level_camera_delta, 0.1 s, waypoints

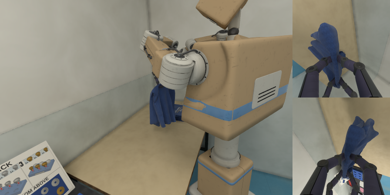R 129 255 1113, -57 82 9, 61 50 -62, 0, tips 0 6 142, 0 23 145. L 61 254 1045, -25 86 46, -61 -50 61, 1, tips 0 -5 143, 0 -23 145. Base. Camera 692, -3 31 95, 100 9 0

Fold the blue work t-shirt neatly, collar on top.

R495500503502501502499t500514490i500473489 L494500504501501502499t500484489i500528488 B500500499
